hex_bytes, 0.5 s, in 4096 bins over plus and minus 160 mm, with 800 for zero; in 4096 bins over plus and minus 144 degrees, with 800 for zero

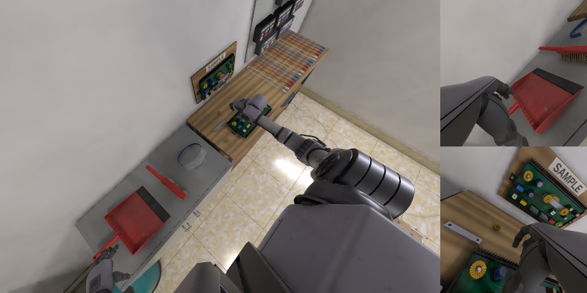R 107 779 527, 0 100 1, -60 -1 80, 27, tips 16 19 109, 24 78 111, 5 43 74, -11 40 66, -27 37 59. L -386 691 -213, -9 100 -1, 63 4 -78, 96, tips 15 12 123, 26 -105 124, 5 -106 125, -16 -106 122, -40 -102 103. Base. Camera 1666, 0 93 36, 100 0 0

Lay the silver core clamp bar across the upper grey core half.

A698738B17FE7FF823D6D80080F7FC7F57AD802800800800800800800800800800800800800800800800000800800800800800800800800800800800800800800800800800800
